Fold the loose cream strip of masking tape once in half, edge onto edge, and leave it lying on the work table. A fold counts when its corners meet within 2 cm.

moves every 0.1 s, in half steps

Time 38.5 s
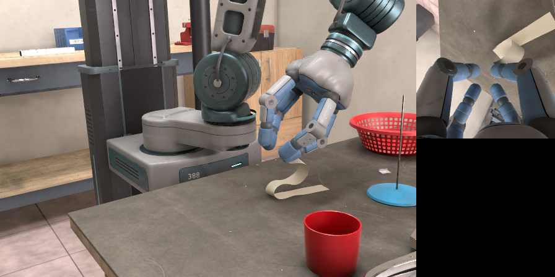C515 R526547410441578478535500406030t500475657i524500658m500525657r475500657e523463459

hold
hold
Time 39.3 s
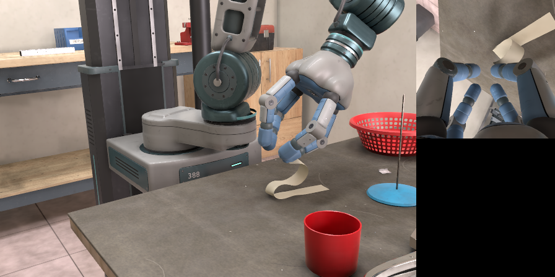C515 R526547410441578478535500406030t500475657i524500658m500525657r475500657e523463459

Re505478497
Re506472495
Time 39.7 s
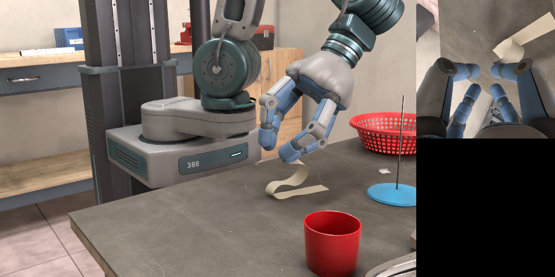C515 R526547410441578478535500406030t500475657i524500658m500525657r475500657e524457458

Re512464493
Re515464492
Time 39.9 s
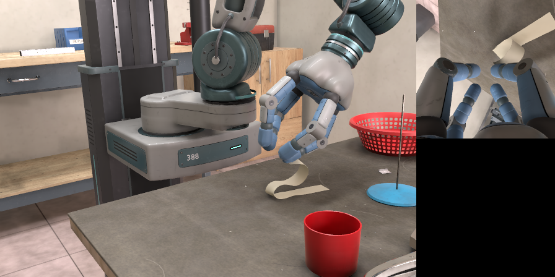C515 R526547411441577478535500406030t500475657i524500658m500525657r475500657e526453457

Re515464490
Re515468490
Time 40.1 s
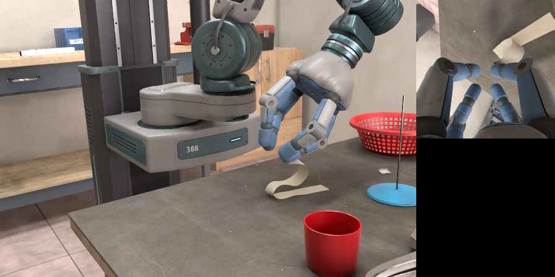C515 R526547411441578478535500406030t500475657i524500658m500525657r475500657e528450456

Re515470490
R500498500e513476491
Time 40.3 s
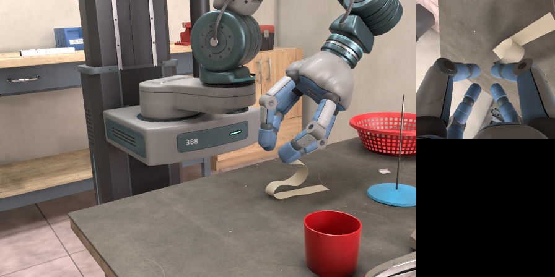C515 R526547411441578478535500406030t500475657i524500658m500525657r475500657e530447455

Re510480495
hold
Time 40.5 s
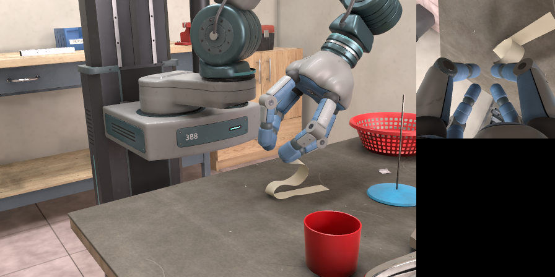C515 R526547410441578478535500406030t500475657i524500658m500525657r475500657e531445454

hold
hold
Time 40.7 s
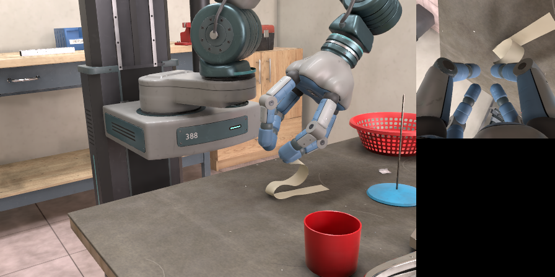C515 R526547411441578478535500406030t500475657i524500658m500525657r475500657e531444454

hold
hold
R504496501497500503500
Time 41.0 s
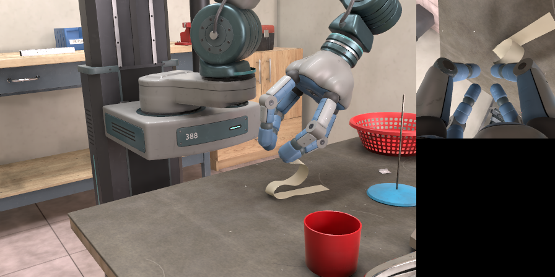C515 R526547411441578478535500406030t500475657i524500658m500525657r475500657e531444454

R508494502495500509500
R513492504494500515500
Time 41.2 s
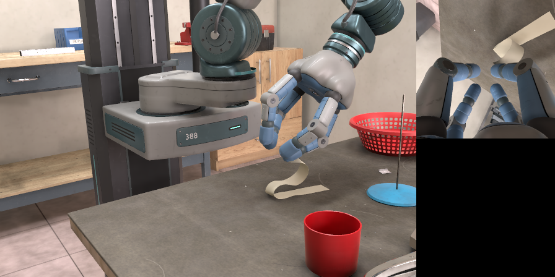C515 R526546411439576477535500406030t500475657i524500658m500525657r475500657e534445454

R514494502492500519500
R516496503491500522500
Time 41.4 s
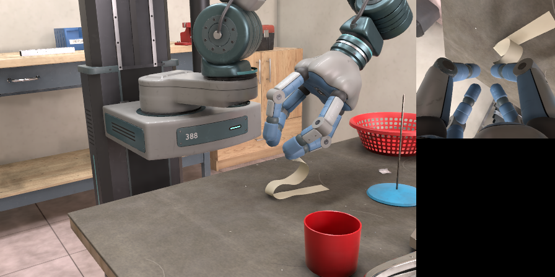C515 R528545411434571475535499406030t500475657i524500658m500525657r475500657e539447455

R515498504490500526500
R513498504490500528500
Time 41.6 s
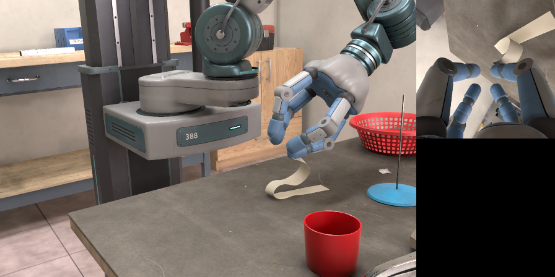C515 R529545411428564473535500406030t500475657i524500658m500525657r475500657e546451455

R512498503490500528500
R510500503490500526500
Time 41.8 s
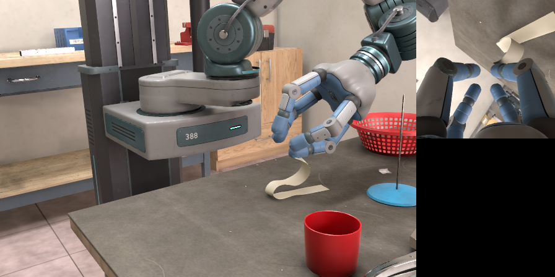C515 R530544411422555471535500406030t500475657i524500658m500525657r475500657e554457455

R510504503490500526500
R510504503491498524500
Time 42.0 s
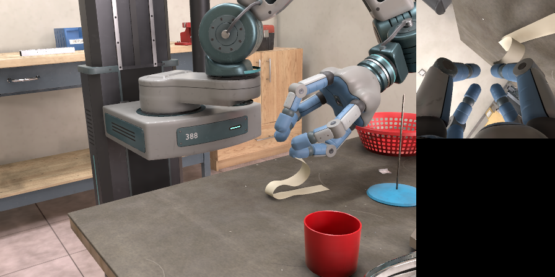C515 R531544412417546469535500406030t500475657i524500658m500525657r475500657e561463456

R508504502491498522500
R503502503493500517500
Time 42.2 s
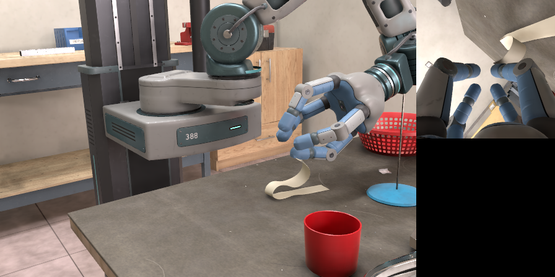C515 R532545412414538467536500407030t500475657i524500658m500525657r475500657e566469457

R501502502495500511500
R500502500496500507500
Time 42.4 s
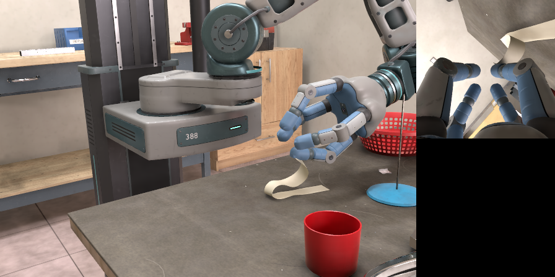C515 R532545412412534467535500406030t500475657i524500658m500525657r475500657e568472457

hold
R500500500
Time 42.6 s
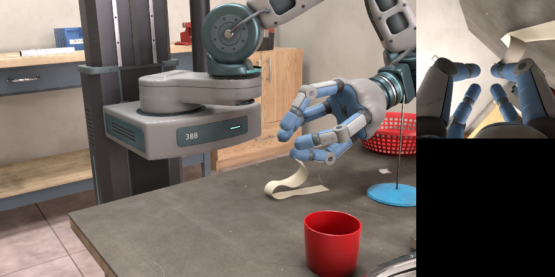C515 R532545412411532466535499406030t500475657i524500658m500525657r475500657e569474457

hold
hold
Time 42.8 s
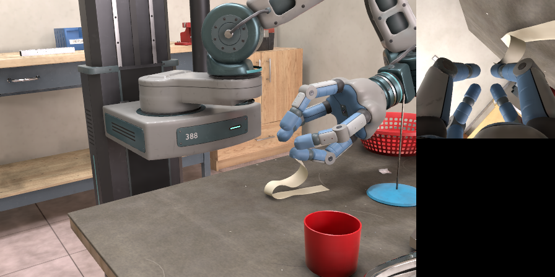C515 R532545412411532466535499406030t500475657i524500658m500525657r475500657e569474457

R501500502495502496500
R503500505489504495500
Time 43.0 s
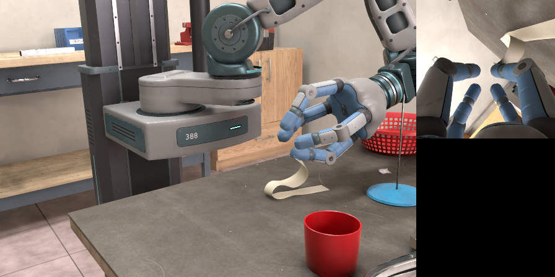C515 R532545413412532466534496406030t500475657i524500658m500525657r475500657e569473458

R507500506485506494500
R508502509483506493500
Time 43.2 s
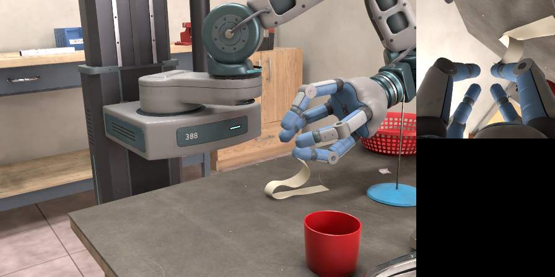C515 R533545413412533467532490406030t500475657i524500658m500525657r475500657e569474458

R508506509483506493500
R507508506487504494500
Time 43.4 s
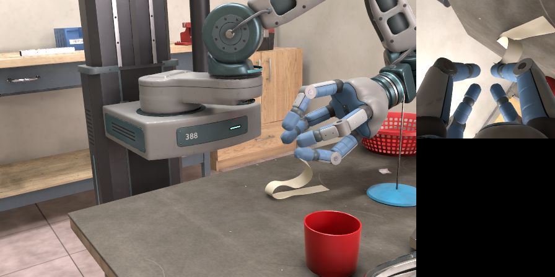C515 R534546414412533466530484406030t500475657i524500658m500525657r475500657e570474459

hold
R500500500498502499500
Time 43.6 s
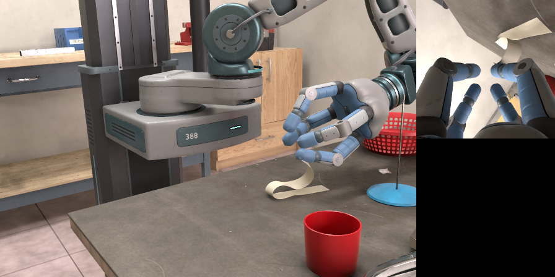C515 R534546414412533466529482406030t500475657i524500658m500525657r475500657e570474459

R499500502
hold
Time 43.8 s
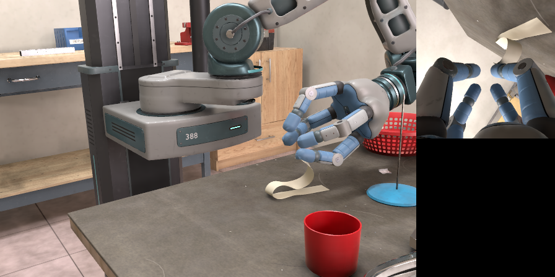C515 R534546415412533467529482406030t500475657i524500658m500525657r475500657e570475459

hold
R496504501498500499500
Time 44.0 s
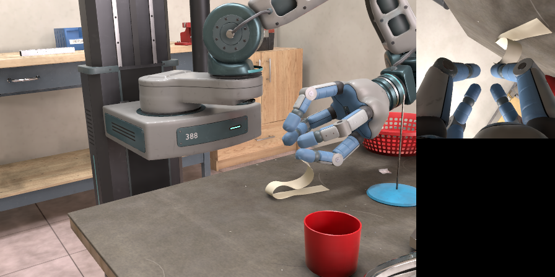C515 R534546415412533467529482406030t500475657i524500658m500525657r475500657e570475459

R492508500494502498500
R491508502492502498500
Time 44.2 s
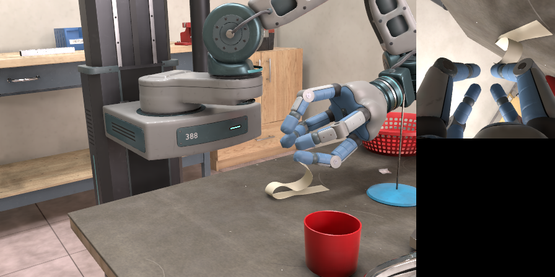C515 R533547415411532467528479406030t500475657i524500658m500525657r475500657e570475459

R493506502495502496500
R496504501
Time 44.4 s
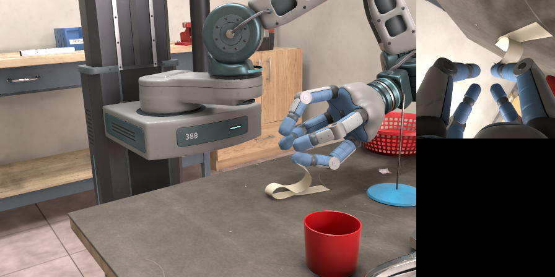C515 R533548415412533466527477406030t500475657i524500658m500525657r475500657e570475459

hold
R500500500500500500500
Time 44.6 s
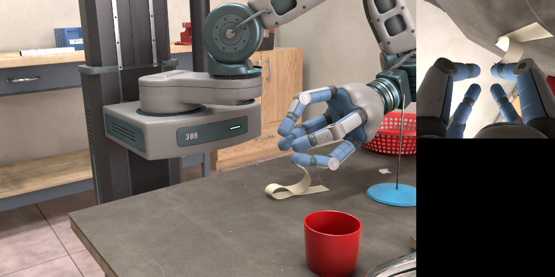C515 R532548415412533467527477406030t500475657i524500658m500525657r475500657e570474459

hold
hold
hold
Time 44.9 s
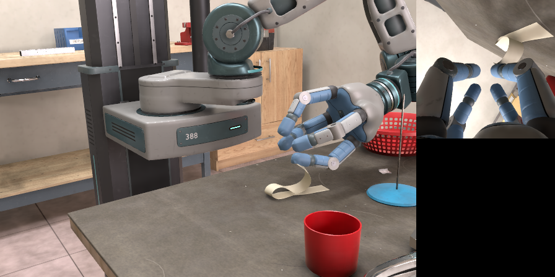C515 R533548415412533466527477406030t500475657i524500658m500525657r475500657e570474459

R500502500494502498500
R500504500490504497500
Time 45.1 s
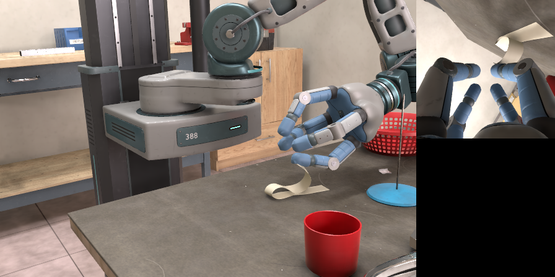C515 R533548415412533466526476407030t500475657i524500658m500525657r475500657e570475459

R502508501
R500508500
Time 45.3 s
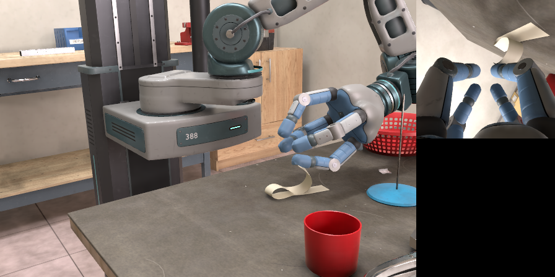C515 R533549415411532467525473407030t500475657i524500658m500525657r475500657e571475459

R499508502498500499500
R500508500499500498500
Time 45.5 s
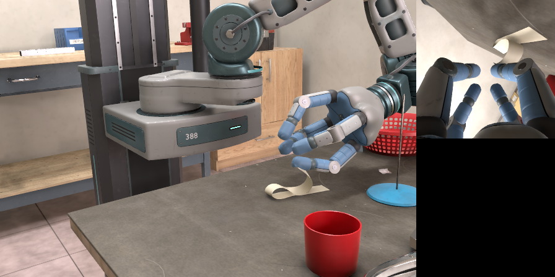C515 R533550415411532467525472407030t500475657i524500658m500525657r475500657e571476459

R500508500
R500506500
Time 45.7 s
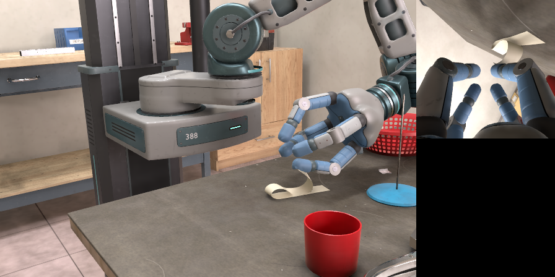C515 R533551415412533466525472407030t500475657i524500658m500525657r475500657e571476459

hold
hold
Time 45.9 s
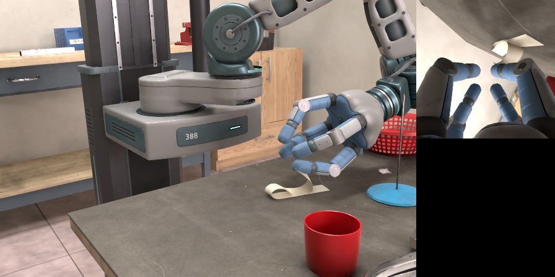C515 R533551415412533466525472407030t500475657i524500658m500525657r475500657e571476459

hold
R497504497504500493500
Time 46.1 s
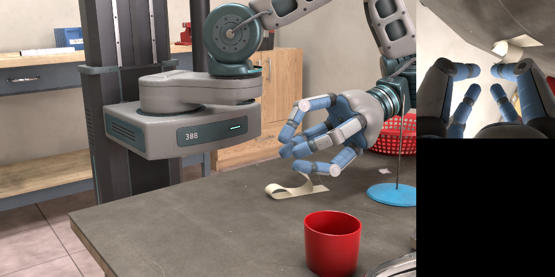C515 R533551415412534467525472407030t500475657i524500658m500525657r475500657e571476459

R495508496506500485500
R492508498511498478500
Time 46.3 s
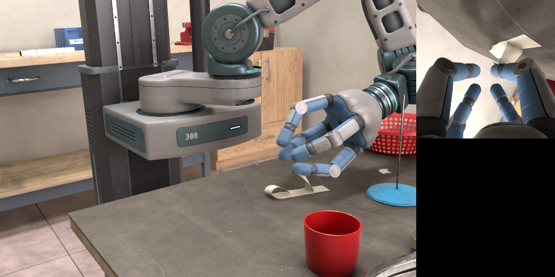C515 R532552415414540467523473406030t500475657i524500658m500525657r475500657e569473458

R494508498516498473500
R493506496519498470500
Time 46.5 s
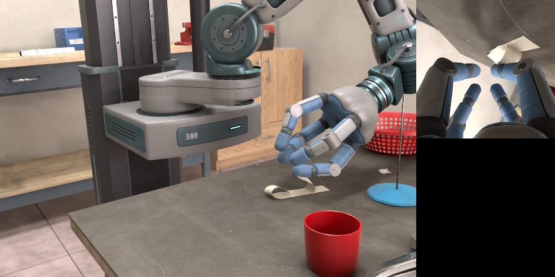C515 R532554415419550469522477405030t500475657i524500658m500525657r475500657e564466457

R493506494520496468500
R493506496520494468500
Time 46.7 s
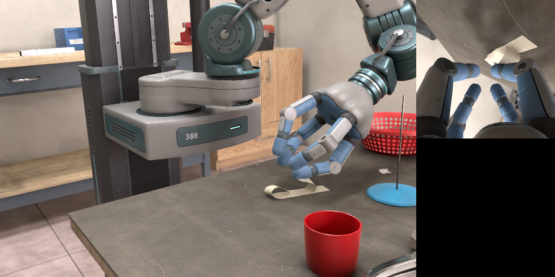C515 R531555414426561472521481404030t500475657i524500658m500525657r475500657e556459455

R493506496520494468500
R495506496520494468500
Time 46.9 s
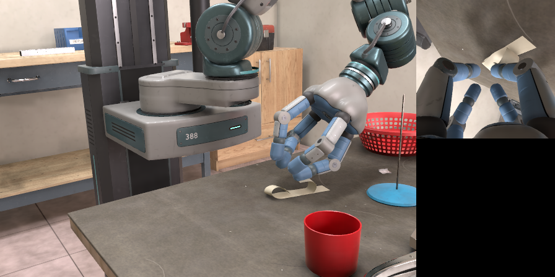C515 R531556414435571475522486403030t500475657i524500658m500525657r475500657e548453454

R497506497520494468500
R497506497520492468500
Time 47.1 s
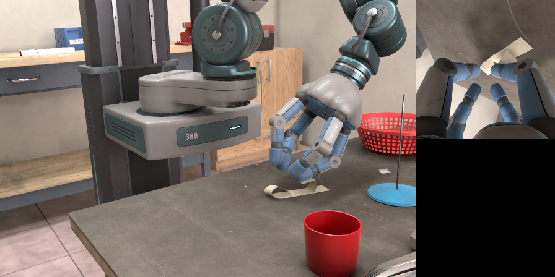C515 R531557414444580479523490403030t500475657i524500658m500525657r475500657e540448453

R495508494520492468500
R495508494520492468500
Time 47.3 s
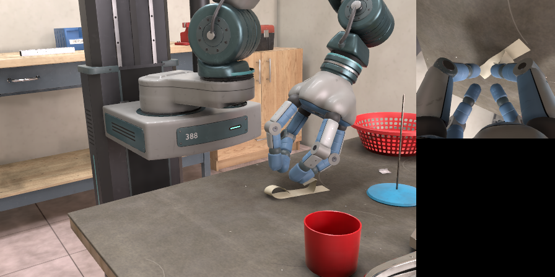C515 R531558413454587483525494403030t500475657i524500658m500525657r475500657e531445452

R497508495518490468500
R499508498515490469500
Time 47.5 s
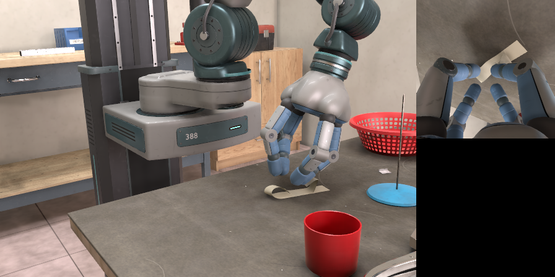C515 R531559413465593487528497404030t500475657i524500658m500525657r475500657e523442451

R499508498514492473500e439484487
R499506498512494479500e452488486
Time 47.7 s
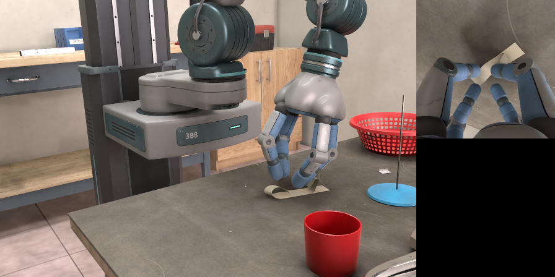C515 R531560413474596490530498405030t500475657i524500658m500525657r475500657e516441450

R499504498509494482500
hold
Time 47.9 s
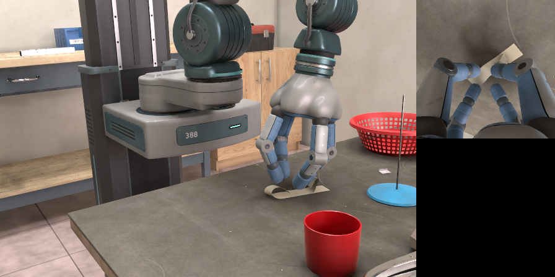C515 R531560413480598492532499405030t500475657i524500658m500525657r475500657e512440449

hold
hold
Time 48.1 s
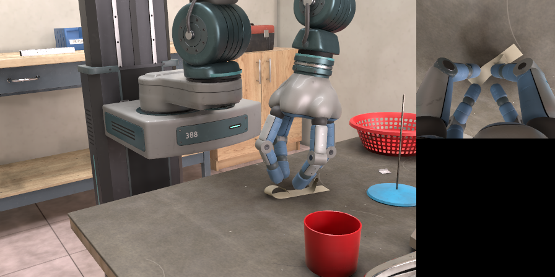C515 R531560413481598493532499405030t500475657i524500658m500525657r475500657e512440449

R500500500
R498502499501500496500
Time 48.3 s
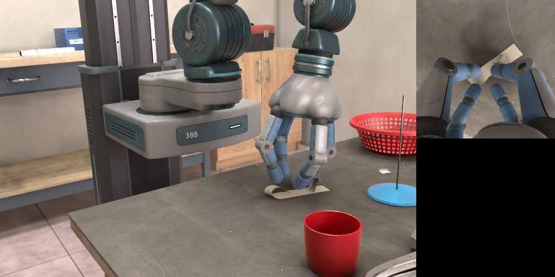C515 R531560413481598493532499405030t500475657i524500658m500525657r475500657e512440449

R498504499505500491500
R497506497507500483500e463498483
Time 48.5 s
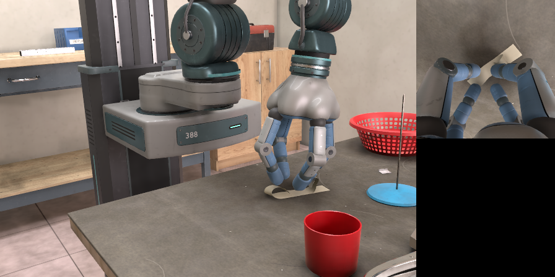C515 R531561413485599495532500405030t500475657i524500658m500525657r475500657e510440449

R496508499508500479500e444498471
R494508498509502478500e441500468
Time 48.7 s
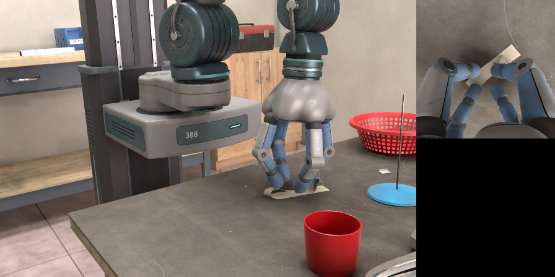C515 R531562413493600497532500405030t500475657i524500658m500525657r475500657e505440446

R494508498509502478500e444502471
R496510499509502478500e452502473
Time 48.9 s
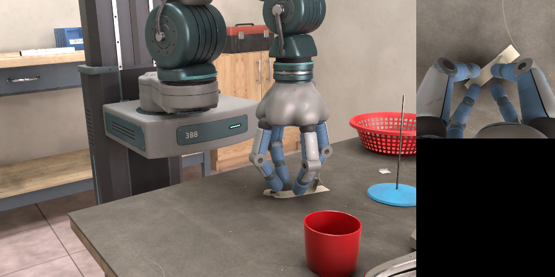C515 R531563413501600500532500405030t500475657i524500658m500525657r475500657e499440443

R494510498509502478500e459502476
R496508499506502481500e468502480
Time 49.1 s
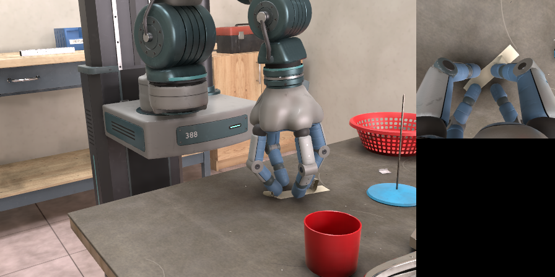C515 R530564413508600503531500405030t500475657i524500658m500525657r476500657e495440440

R496506499504502487500e475502484
R498504499502500492500
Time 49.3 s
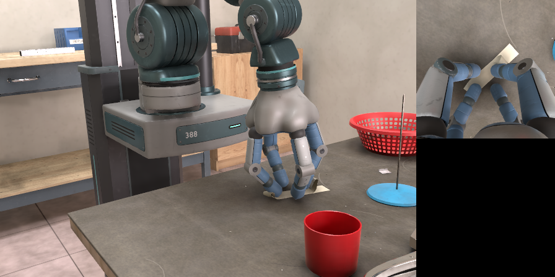C515 R530564412512599504530500405030t500475657i524500658m500525657r477500657e492440439

hold
R502504501501500498500r498500501
